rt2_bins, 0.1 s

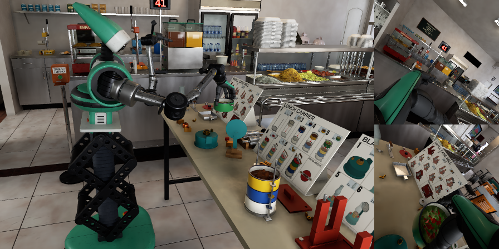R 620 -85 229, 2 0 -100, 81 59 1, 96, tips 14 -15 121, 21 106 124, 4 106 125, -13 103 122, -28 100 105. L 404 380 531, 90 40 -17, 36 -91 -21, 96, tips 15 12 123, 21 -106 124, 4 -106 125, -13 -107 122, -28 -104 102. Base. Camera 8 -1451 646, 27 90 -35, 96 -28 2

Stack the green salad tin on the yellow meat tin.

0 130 113 139 128 128 134 12 128 128 128 128 128 128 128 128 128 128 130 128 128 128 128 128 128 128 128 128 128 0 128 128 128 128 128 128 128 128 128 128 128 128 128 128 128 128 128 128
